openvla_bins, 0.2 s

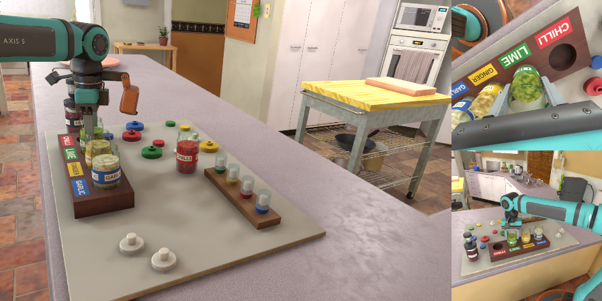R -344 -46 850, -10 91 40, -22 -41 89, 57. Camera 432, 9 -91 -40

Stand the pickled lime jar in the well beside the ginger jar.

128 129 128 128 128 128 162
